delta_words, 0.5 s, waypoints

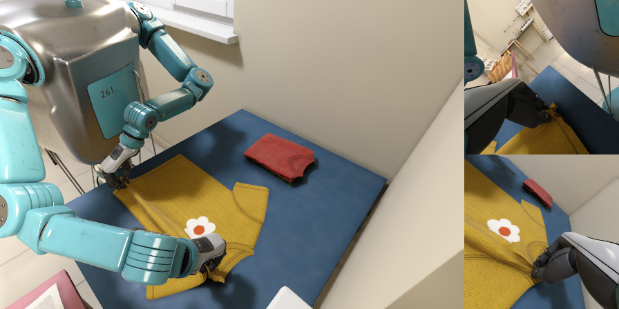R -39 553 250, 0 100 0, 79 0 61, 1, tips 15 35 125, 21 49 125, 7 52 126. L -318 552 496, 0 100 0, 68 0 73, 0, tips 14 -37 125, 21 -50 126, 5 -49 125. Base. Camera 598, 2 65 76, 100 -3 0

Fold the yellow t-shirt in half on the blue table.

R right 4 up 45 away 4 ccw 1 close 1t504539481i497476487m498488493 L right 3 up 44 away 5t505462480i497525487m500512493
